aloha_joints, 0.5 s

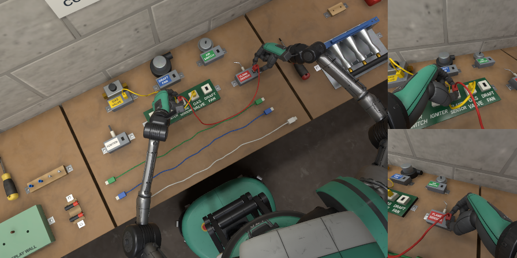R joints 45 65 -44 85 92 -48 16, 568 -324 66, -6 51 -86, 100 -2 -8, 6, tips 15 32 124, 16 59 125, 7 45 63, -10 43 56, -22 42 51. L joints 43 22 -41 90 38 -55 54, 593 -5 67, 1 -60 -80, -100 -2 1, 5, tips 15 -32 124, 16 -60 125, 7 -45 63, -10 -43 56, -22 -42 51. Torso joints 261. Base. Camera 279 103 1070, 18 -10 -98, -48 -88 0
[0.750, 0.379, -0.718, 1.577, 0.664, -0.966, 0.935, 0.06, 0.015, -0.032, 0.124, 0.016, -0.060, 0.125, 0.007, -0.045, 0.063, -0.010, -0.043, 0.056, -0.022, -0.042, 0.051, 0.794, 1.127, -0.767, 1.477, 1.606, -0.841, 0.287, 0.06, 0.015, 0.032, 0.124, 0.016, 0.059, 0.125, 0.007, 0.045, 0.063, -0.010, 0.043, 0.056, -0.022, 0.042, 0.051, 0.261, 0.000, 0.000, 0.000]

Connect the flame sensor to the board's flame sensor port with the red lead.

[0.742, 0.375, -0.720, 1.559, 0.663, -0.950, 0.929, 0.00, 0.017, -0.045, 0.120, 0.018, -0.046, 0.121, 0.007, -0.045, 0.063, -0.010, -0.043, 0.056, -0.022, -0.042, 0.050, 0.790, 1.111, -0.770, 1.454, 1.608, -0.847, 0.275, 0.00, 0.017, 0.046, 0.119, 0.018, 0.045, 0.120, 0.007, 0.045, 0.063, -0.010, 0.043, 0.056, -0.022, 0.042, 0.051, 0.261, 0.000, 0.000, 0.000]
